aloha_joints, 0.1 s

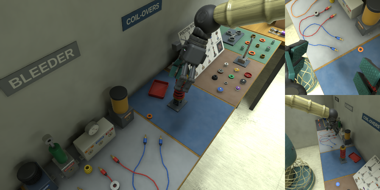R joints 163 3 6 101 27 -61 125, 703 -84 315, 2 47 -88, 72 -62 -31, 96. Torso joints 484. Camera 429 372 818, 48 -47 -74, -71 -70 -1
[2.838, 0.050, 0.101, 1.767, 0.476, -1.060, 2.189, 0.86, 0.484]

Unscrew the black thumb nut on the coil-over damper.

[2.803, -0.019, 0.014, 1.677, 0.388, -1.132, 2.233, 0.86, 0.484]
